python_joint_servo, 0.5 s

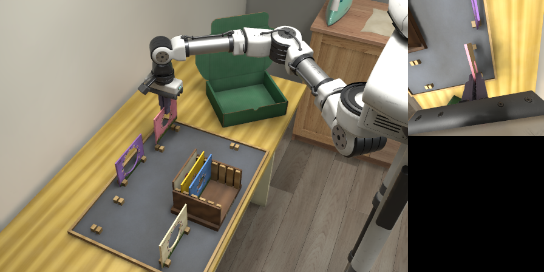R joints 41 97 -92 82 97 -88 -55, 831 -2 146, 1 0 -100, 100 10 1, 4. Torso joints 671. Base. Camera 167 854 1052, 37 -62 -69, -85 -52 0
arm.servo_j([0.719, 1.690, -1.611, 1.428, 1.693, -1.541, -0.966])
arm.gripper.move(0.004)
torso.move(0.671)
base.move(0.000, 0.000, 0.000)

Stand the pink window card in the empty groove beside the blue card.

arm.servo_j([0.760, 1.814, -1.479, 1.565, 1.813, -1.655, -0.843])
arm.gripper.move(0.000)
torso.move(0.675)
